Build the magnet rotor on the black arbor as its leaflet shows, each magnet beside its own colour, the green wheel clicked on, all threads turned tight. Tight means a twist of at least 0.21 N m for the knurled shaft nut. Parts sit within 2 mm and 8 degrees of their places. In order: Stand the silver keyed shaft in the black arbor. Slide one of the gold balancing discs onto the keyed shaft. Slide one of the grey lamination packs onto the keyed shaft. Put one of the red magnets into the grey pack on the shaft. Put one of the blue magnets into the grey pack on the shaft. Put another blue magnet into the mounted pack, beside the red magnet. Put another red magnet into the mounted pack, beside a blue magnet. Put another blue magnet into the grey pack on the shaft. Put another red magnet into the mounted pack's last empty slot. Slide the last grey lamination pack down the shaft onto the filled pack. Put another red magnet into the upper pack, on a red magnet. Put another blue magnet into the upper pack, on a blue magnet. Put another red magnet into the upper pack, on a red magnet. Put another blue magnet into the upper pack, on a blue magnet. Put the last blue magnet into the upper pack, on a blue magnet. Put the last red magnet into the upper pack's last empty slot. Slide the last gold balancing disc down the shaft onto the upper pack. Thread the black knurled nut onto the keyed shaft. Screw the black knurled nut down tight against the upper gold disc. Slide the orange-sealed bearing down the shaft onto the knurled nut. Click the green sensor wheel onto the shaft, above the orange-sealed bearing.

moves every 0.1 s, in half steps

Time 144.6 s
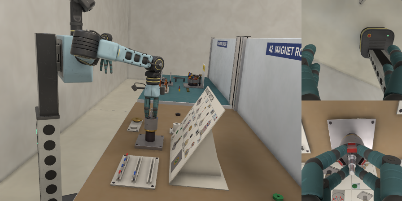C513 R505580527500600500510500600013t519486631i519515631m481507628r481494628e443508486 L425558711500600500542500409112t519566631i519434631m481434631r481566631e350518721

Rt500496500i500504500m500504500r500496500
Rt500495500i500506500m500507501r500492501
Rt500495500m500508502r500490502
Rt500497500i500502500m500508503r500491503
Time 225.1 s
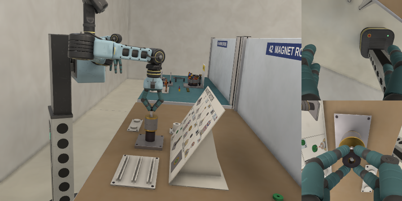C513 R506573528500600500400500503005t519489630i519511630m481510630r481490630e438510492 L441558718500600500542500409112t519566631i519434631m481434631r481566631e367519728

R498508499
R498506499
R499506502
R499508502
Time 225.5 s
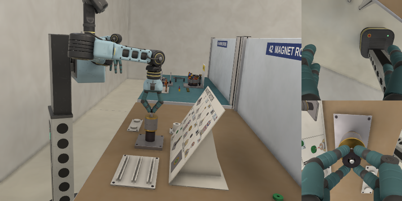C513 R506574528500600500400500503005t519489630i519511630m481510630r481490630e439510492 L441558718500600500542500409112t519566631i519434631m481434631r481566631e367519728

R498510499
R498512499
R498512499
R498512499
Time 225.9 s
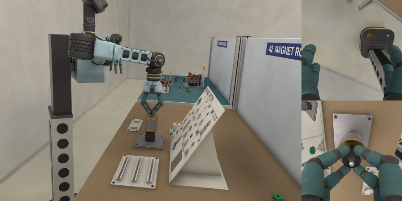C513 R505576528500600500400500503005t519489630i519511630m481510630r481490630e439510492 L441558718500600500542500409112t519566631i519434631m481434631r481566631e367519728

R498510499
R498508499
hold
hold
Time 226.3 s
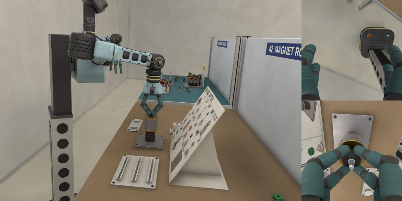C513 R505578528500600500400500503005t519490630i519511630m481510630r481490630e439510492 L441558718500600500542500409112t519566631i519434631m481434631r481566631e367519728

hold
R500500500500502500500
R500500500500508500500
R500500500500516500500
R500500500500528500500
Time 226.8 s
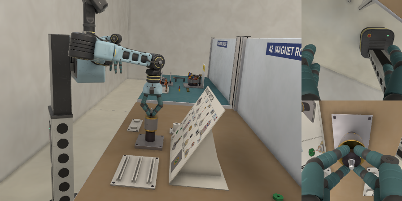C513 R505578528500600500400500507005t519490630i519511630m481510630r481490630e439510492 L441558718500600500542500409112t519566631i519434631m481434631r481566631e367519728

R500502500500544500500
R500502500500574500500
R498500499500604500500
R498500499500626500500t499506498i500489496m500490496r500510496
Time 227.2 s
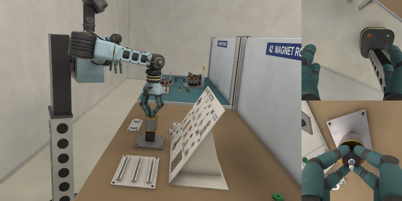C513 R505578528500600500410500543005t519490630i519511630m481510630r481490630e439509492 L441558718500600500542500409112t519566631i519434631m481434631r481566631e367519728

R498502499500636500500
R498502499500638500500
R498500499500638500500
R498500499501638498500
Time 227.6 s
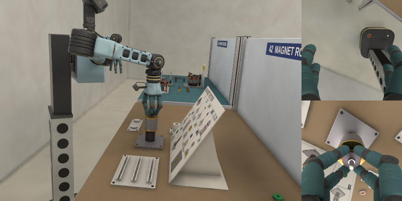C513 R505578528500600500467500594005t519489630i519511630m481510630r481490630e439507493 L441558718500600500542500409112t519566631i519434631m481434631r481566631e367519728

R498500499501638498500
R498502499500638500500
R498502499500638500500
R498500499500638500500
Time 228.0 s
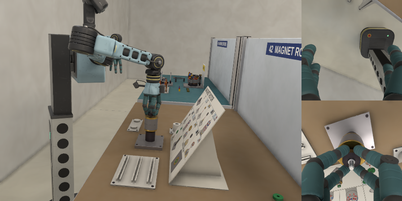C513 R506578528500600500545500589005t519489630i519511630m481510630r481490630e440504493 L441558718500600500542500409112t519566631i519434631m481434631r481566631e367519728

R498500499500638500500
R497500501501638498500
R497502501501640498500
R497500501501640498500
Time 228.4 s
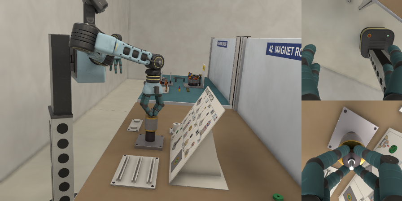C513 R505578527501600499596500529005t519489630i519511630m481510630r481490630e440502494 L441558718500600500542500409112t519566631i519434631m481434631r481566631e367519728

R499500502500638500500
R500500500500638500500
R500500500500638500500
R500500500500638500500
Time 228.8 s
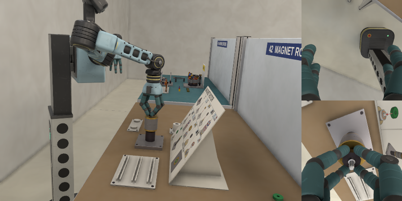C513 R505578527500600499587500451005t519489630i519511630m481510630r481490630e441500494 L441558718500600500542500409112t519566631i519434631m481434631r481566631e367519728

R499500502500638500500
R499502502500638500500
R500502500500638500500
R500500500500638500500
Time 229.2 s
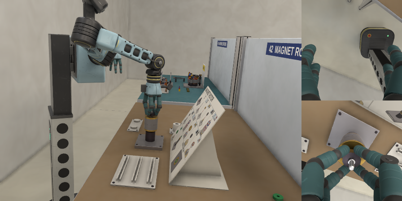C513 R505578528499600500526500403005t519489630i519511630m481510630r481490630e442497495 L441558718500600500542500409112t519566631i519434631m481434631r481566631e367519728

R498500499498638499500
R500502500498638499500
R500502500500632500500
R500500500500594500500
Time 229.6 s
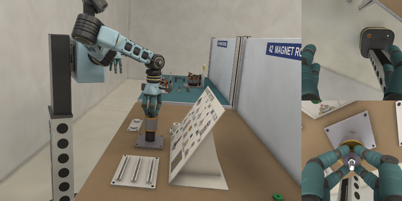C513 R505578528499600500449499414005t519489630i519511630m481510630r481490630e443495496 L441558718500600500542500409112t519566631i519434631m481434631r481566631e367519728

R500500500500552500500
hold
hold
hold
